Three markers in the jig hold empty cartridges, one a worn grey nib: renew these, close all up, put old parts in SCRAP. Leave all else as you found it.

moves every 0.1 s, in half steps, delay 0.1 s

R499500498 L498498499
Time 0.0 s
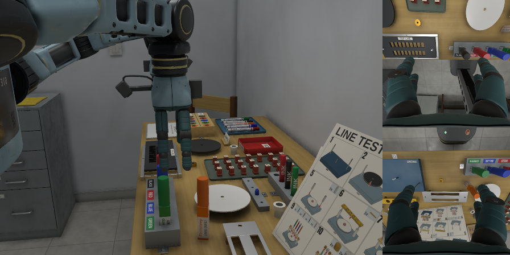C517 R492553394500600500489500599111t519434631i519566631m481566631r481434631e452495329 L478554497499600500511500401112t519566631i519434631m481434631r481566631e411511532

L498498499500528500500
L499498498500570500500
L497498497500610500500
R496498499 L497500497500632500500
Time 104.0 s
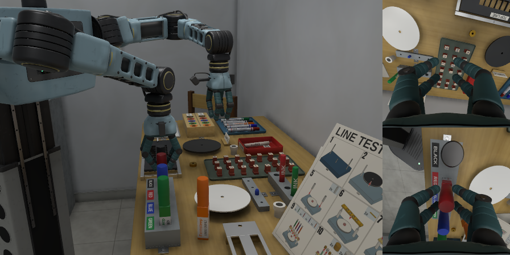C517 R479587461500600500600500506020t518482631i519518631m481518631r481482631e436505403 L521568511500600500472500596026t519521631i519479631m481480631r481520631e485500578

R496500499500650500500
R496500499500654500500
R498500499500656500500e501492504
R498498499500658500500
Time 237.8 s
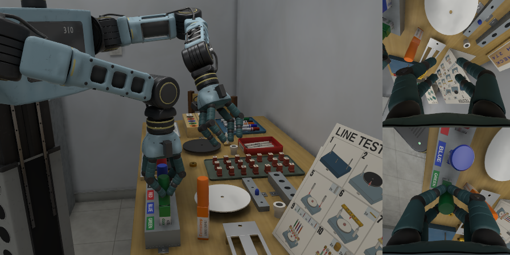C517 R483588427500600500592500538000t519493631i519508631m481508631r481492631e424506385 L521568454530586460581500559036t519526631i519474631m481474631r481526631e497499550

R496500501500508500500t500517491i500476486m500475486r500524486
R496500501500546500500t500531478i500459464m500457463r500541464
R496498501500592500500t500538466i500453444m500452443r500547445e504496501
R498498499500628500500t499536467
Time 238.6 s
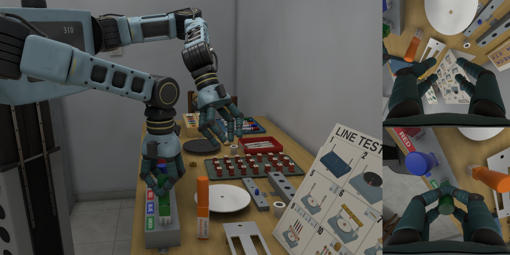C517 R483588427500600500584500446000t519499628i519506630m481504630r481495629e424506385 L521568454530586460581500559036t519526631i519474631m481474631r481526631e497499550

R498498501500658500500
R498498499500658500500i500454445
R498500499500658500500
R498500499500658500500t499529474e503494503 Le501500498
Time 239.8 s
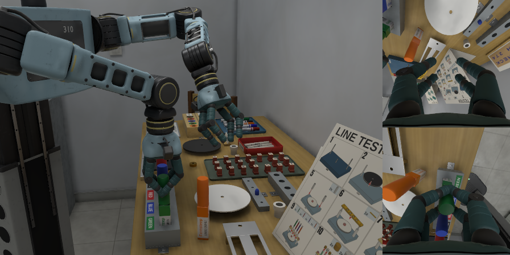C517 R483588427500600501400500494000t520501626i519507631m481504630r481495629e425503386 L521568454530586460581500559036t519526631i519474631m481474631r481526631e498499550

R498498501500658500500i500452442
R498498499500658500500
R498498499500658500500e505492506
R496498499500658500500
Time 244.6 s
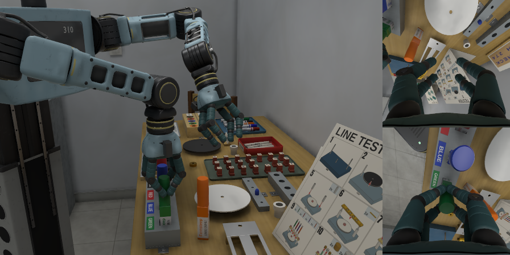C517 R483588427500600500592500538000t518493631i519506631m481507631r481494631e424506385 L521568454530586460581500559036t519526631i519474631m481474631r481526631e498499550

R498498501500546500500t500534473i500456455m500455456r500545455
R496498501500592500500t500529480i500460464m500460465r500540464
R496498501500628500500t500526482m500463467e502496501
R496498499500646500500t500529478i500458458m500460461r500541458
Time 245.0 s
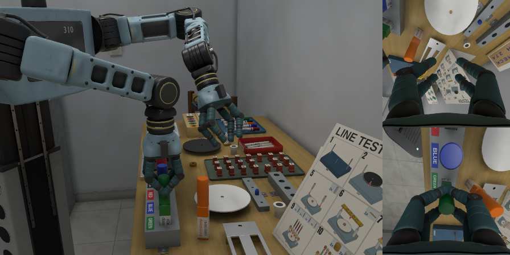C517 R483588427500600500600500503000t519497628i519504630m481503629r481497630e424506385 L521568454530586460581500559036t519526631i519474631m481474631r481526631e498499550

R498498499500654500500t500532474i500455451m500457454r500544451
R498498499500656500500t500535470i500454443m500455447r500546444
R498500501501658498500m500456447
R498500501501658498500e502496501
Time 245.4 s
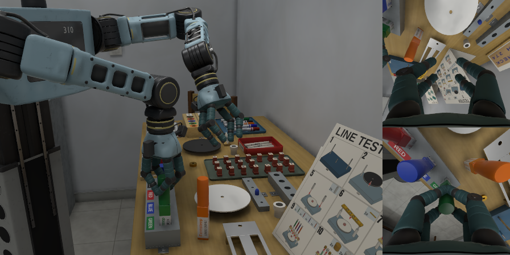C517 R483588427500600500571500430000t519497628i519505631m481503629r481496630e424506385 L521568454530586460581500559036t519526631i519474631m481474631r481526631e497499550

R498500501500658500500r500546443
R498498499500658500500i500453442
R498498499500658500500
R498498499500658500500e501494502 Le501500498
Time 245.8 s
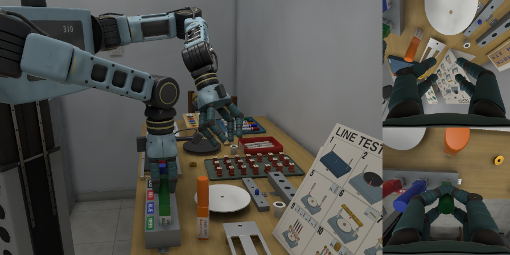C517 R483588427500600500495500400000t520500627i519505631m481501628r481496631e425505385 L521568454530586460581500559036t519526631i519474631m481474631r481526631e498498550

R498498501500658500500t498531473m500458450r500547442
R496498501500658500500
R498498501500658500500r500547441
R498498499500658500500i500452441
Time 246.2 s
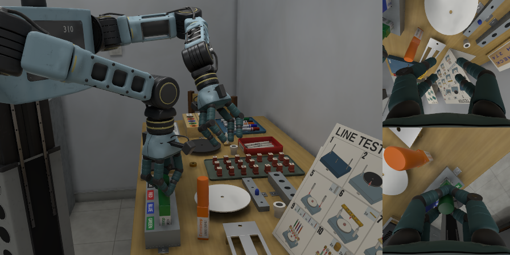C517 R483588427500600500423500437000t519500627i519506632m481500627r481495631e425504386 L521568454530586460581500559036t519526631i519474631m481474631r481526631e498498550

R498498499500658500500e501496502
R498498499500658500500i500452440
R498498499500658500500t499528478i500454449m500461459r500546449
R498498499500658500500t499525482i500457458m500464467r500543458e505492506
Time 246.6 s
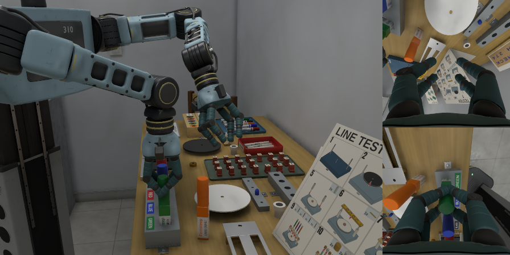C517 R483588427500600500401500515000t519500627i519506632m481500627r481494632e425504386 L521568454530586460581500559036t519526631i519474631m481474631r481526631e498498550

R498498501502658501500
R498498501500660500500
R498500499500660500500t499528478i500453450m500461460r500547450
R498500499500660500500t499525482i500456457m500464467r500545457
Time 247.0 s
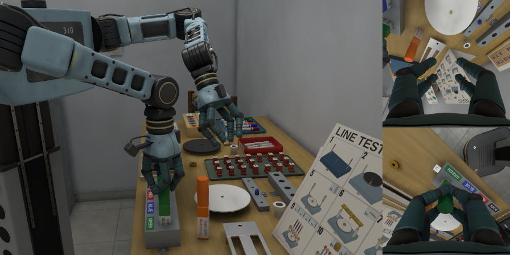C517 R483588427500600500445500583000t520500627i519507632m481501627r481493632e425502386 L521568454530586460581500559036t519526631i519474631m481474631r481526631e497499550

R498500499500658500500t499526481i500454454m500463464r500546454
R498500499500650500500t499527479i500454451m500462462r500547451e505494506
R498498499500612500500t499517488i500462467m500471476r500538467
Rt499496499i500489490m500497496r500511490
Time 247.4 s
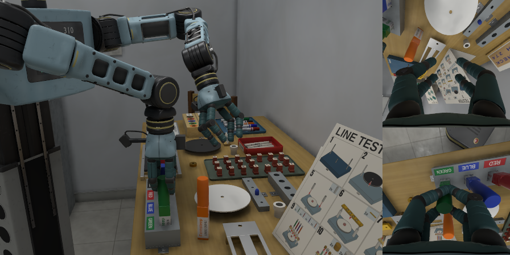C517 R483588427500600500520500598000t520500627i519507632m481500627r481493632e426501387 L521568454530586460581500559036t519526631i519474631m481474631r481526631e497499550

Rt499480504i500512498m500519503r500488498
Rt499479504i500515499m500522504r500485499
Rm500521505r500484501
Rt499489502r500487501
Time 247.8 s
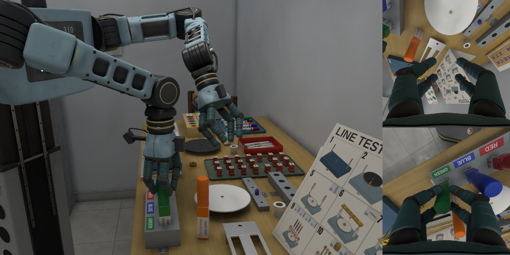C517 R483588427500600500532500595021t519480630i519518630m481518630r481482630e426501387 L521568454530586460581500559036t519526631i519474631m481474631r481526631e498499550

Rt499497501i500504501m500505501r500495501
R496496499m500501500r500499500
R496480499t500501500r500501500
R496456499
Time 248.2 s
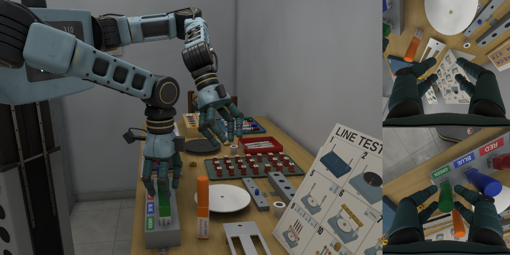C517 R483587427500600500532500595029t518477631i519522631m481522631r481477631e425501387 L521568454530586460581500559036t519526631i519474631m481474631r481526631e498499550

R496424501501502498500
R490402499503502497500
R470412495510500488500
R446436492517500478500
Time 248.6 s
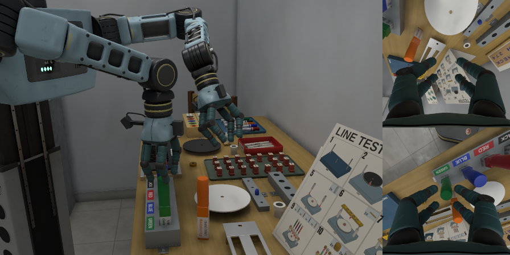C517 R482575426502600501532498595028t519477631i519522631m481522631r481477631e422495384 L521568454530586460581500559036t519526631i519474631m481474631r481526631e497499550

R428466490522500469500
R421484491525500468500
R429492493521500471500e399502442
R445496496517500478500
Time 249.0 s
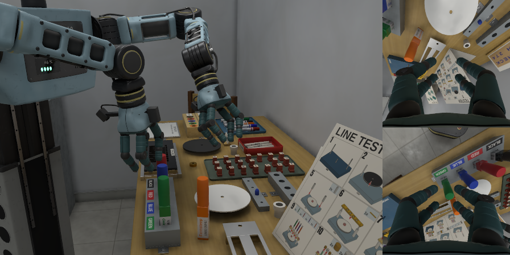C517 R472571425518598512531482593028t519477631i519522631m481522631r481478631e405493372 L521568454530586460581500559036t519526631i519474631m481474631r481526631e497499550

R465498500510500486500
R481500500506500494500
hold
hold
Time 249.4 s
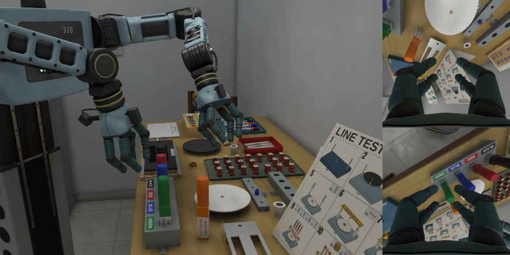C517 R468570425524595517529476593028t519477631i519522631m481522631r481478631e399493369 L521568454530586460581500559036t519526631i519474631m481474631r481526631e497499550

hold
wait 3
R499500504
hold
hold
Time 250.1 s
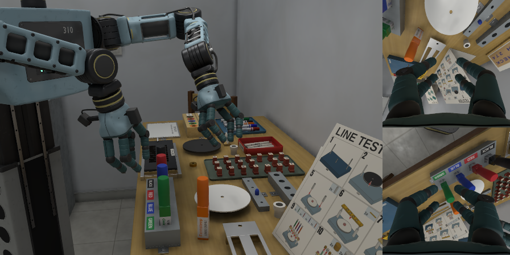C517 R468571425524596517529476592028t519477631i519522631m481522631r481478631e399494369 L521568454530586460581500559036t519526631i519474631m481474631r481526631e498499550

hold
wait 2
R496500505501496498500
R496502511502488499500
R495506522506480495500
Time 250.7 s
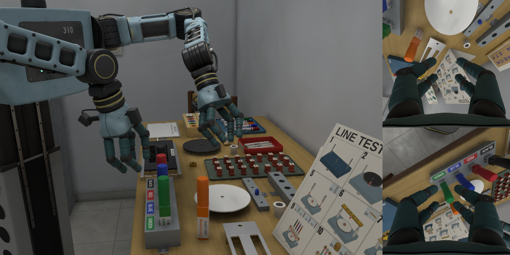C517 R468571425524595518528475593028t519477631i519522631m481522631r481478631e399494369 L521568454530586460581500559036t519526631i519474631m481474631r481526631e498499550

R493510531506470494500
R491512543509460490500e503530497
R488512553512452487500e503538497
R487514563514442483500e500548494
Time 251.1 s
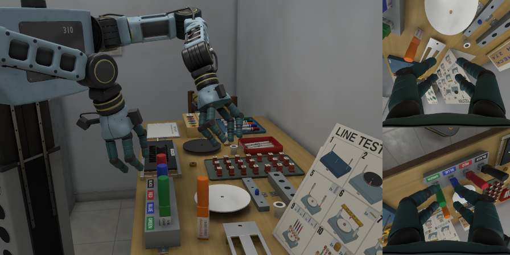C517 R467572431524593526509471595028t519477631i519522631m481522631r481478631e399497369 L521568454530586460581500559036t519526631i519474631m481474631r481526631e498499550

R485514571516436476500e499550496
R483512576518428470500e497554495
R483508583520424462500e493560496
R482504586523422453500e492566500
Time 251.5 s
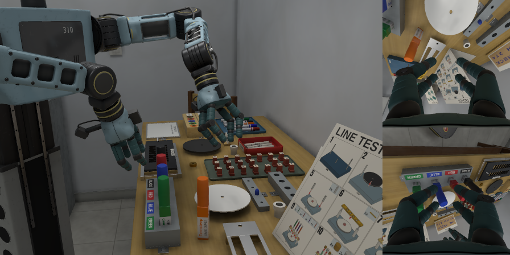C517 R465574443524587543471464589028t519477631i519522631m481522631r481478631e399505368 L521568454530586460581500559036t519526631i519474631m481474631r481526631e498499550

R481500588523420444500e487572500
R479494588524420434500e479574500
R480486586523422425500e476578503
R483480583522428415500e469580505
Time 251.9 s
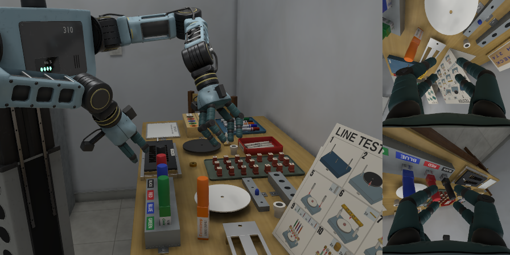C517 R462574457526573564427471562028t519477631i519522631m481522631r481478631e397516368 L521568454530586460581500559036t519526631i519474631m481474631r481526631e498499550

R485476575519434405500e464582508
R488472567516442398500e457582510
R491468556511452390500e452578513
R495466544506462385500e447576517
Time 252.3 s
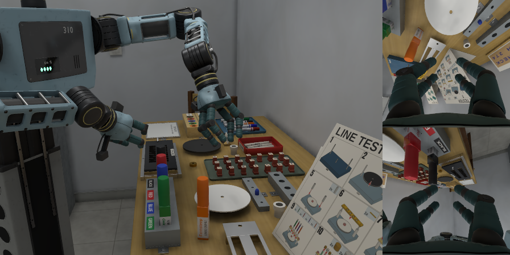C517 R461569468533551580406511532028t519477631i519522631m481522631r481478631e391528369 L521568454530586460581500559036t519526631i519474631m481474631r481526631e497499550

R498466533499472380500e442574520
R500468519491484378500e437570522
R504470507482496380500e434564524
R506474495474506381500
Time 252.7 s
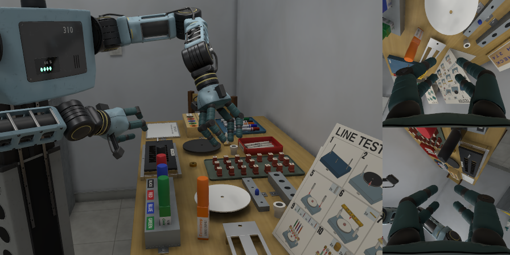C517 R462563472549524584433572519028t519477631i519522631m481522631r481478631e382538372 L521568454530586460581500559036t519526631i519474631m481474631r481526631e498499550

R505480483464514384500
R504486472454522390500
R503494463446530398500e424540531
R501500456439534406500e426532530
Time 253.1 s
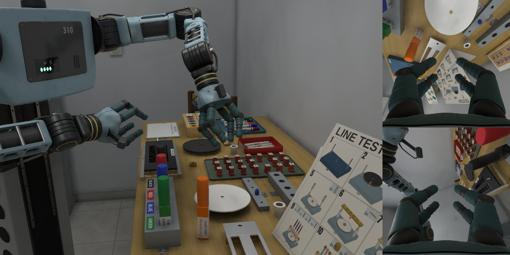C517 R463561469565510575479598506028t519477631i519522631m481522631r481478631e371545376 L521568454530586460581500559036t519526631i519474631m481474631r481526631e498499550

R498506451432538414500e426526532
R495514448425540425500e430520529
R492518443420540434500e432514530
R488524442419540444500e435508528
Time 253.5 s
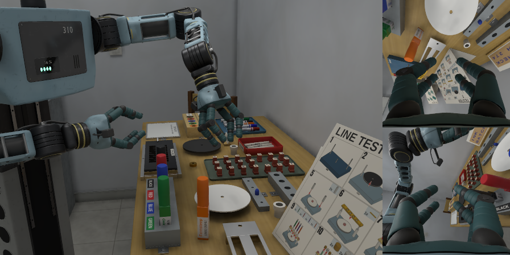C517 R463562460581503558519593470028t519477631i519522631m481522631r481478631e360549380 L521568454530586460581500559036t519526631i519474631m481474631r481526631e498499550

R484526443418538454500e438504525
R480528444417536462500e442500524
R478528447419532471500e447496522
R475528451422528476500e452494519
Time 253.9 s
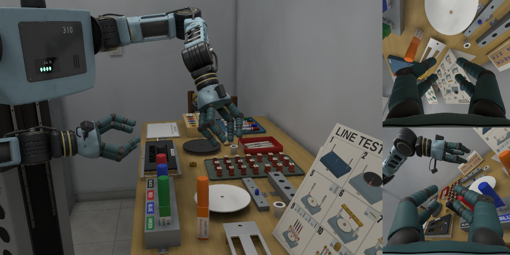C517 R461566451592504540528566430028t519477631i519522631m481522631r481478631e350549384 L521568454530586460581500559036t519526631i519474631m481474631r481526631e498499550

R476528455428524482500e457492516
R477526459433522488500e464492516
R478524464442518493500e469492513
R478520468449516495500e474492511
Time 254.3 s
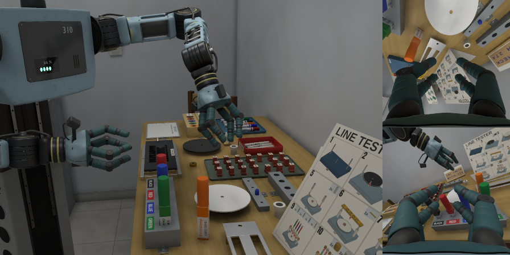C517 R458570444596509526522533408028t519477631i519522631m481522631r481478631e344547386 L521568454530586460581500559036t519526631i519474631m481474631r481526631e498499550

R480516475457512495500e479494508
R485512481467510498500e483496507
R489508488475506499500e488498507
R492506493485504500500
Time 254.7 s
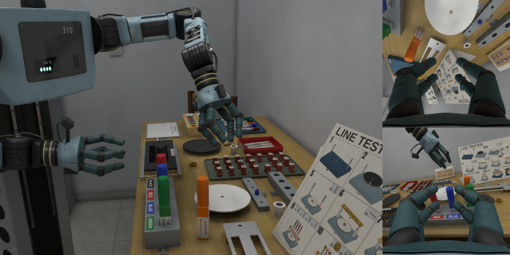C517 R455573440597512519517514402028t519477631i519522631m481522631r481478631e341546387 L521568454530586460581500559036t519526631i519474631m481474631r481526631e498499550

R495502496
hold
hold
hold
R506518502498500499500t500496500i500505500m500505500r500495500 L476498495
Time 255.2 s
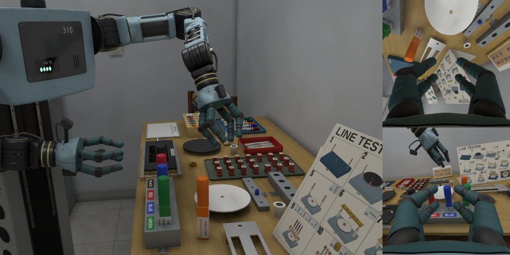C517 R455573439598512518516511402028t519477631i519522631m481522631r481478631e340546388 L521568454530586460581500559036t519526631i519474631m481474631r481526631e498499550

R513540504496500499500t500495500i500506500m500506500r500494500 L452500485
R522566505492498498500t500495500r500495500 L418500473
R528586504490498499500 L394502463
R532598506488498498500 L375502458
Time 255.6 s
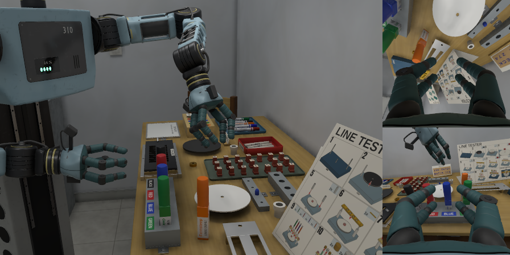C517 R458581440598512518517508402039t519472631i519528631m481527631r481472631e342551391 L512568451530586460580499559036t519526631i519474631m481474631r481526631e498499546

R536602507488498498500 L365502455
R541594508488498498500 L363502454e504496420
R548578508 L369504456
R553554510 L397514466
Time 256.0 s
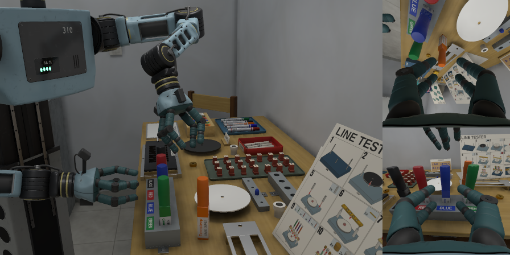C517 R464596441598511518518501402040t519472631i519528631m481528631r481472631e350559396 L492569444531586460580499560036t519526631i519474631m481474631r481526631e499498535

R555534511496500501500 L427524478
R555520511498500501500 L459522490
R555512511
R551508509
